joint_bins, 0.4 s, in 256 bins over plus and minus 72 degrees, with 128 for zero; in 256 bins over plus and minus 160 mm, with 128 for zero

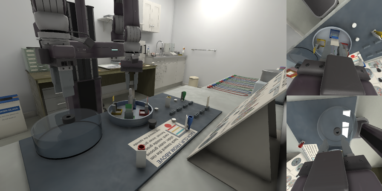R joints 14 16 40 101 -1 23 70, 384 -272 1002, 0 0 -100, -99 -11 0, 43. L joints -30 25 41 100 2 13 162, 346 23 948, 1 -1 -100, 72 70 0, 25. Torso joints 825. Base. Camera 815 -388 1129, -65 68 -34, 71 70 3

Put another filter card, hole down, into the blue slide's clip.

128 128 128 128 128 128 128 117 128 132 129 126 128 126 128 64 128 128 128 128
